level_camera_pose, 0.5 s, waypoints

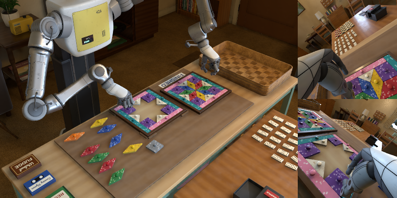R -118 1042 1326, 14 99 7, 87 -9 -48, 4, tips 17 36 123, 19 66 124, 7 47 76, -11 44 67. L 317 950 1495, 0 100 0, -76 0 65, 11, tips 17 -32 122, 18 -70 124, 7 -47 80, -11 -44 71. Base. Camera 1092, 0 60 80, 100 0 0
R471760581514599507587491452004t500500500i500500500m500500500r500500500 L579738624500600500424500565011t500500500i500500500m500500500r500500500 B500500500

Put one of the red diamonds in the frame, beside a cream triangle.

R449759541507600501565496424010t499496500i499504500m499500504r500499504
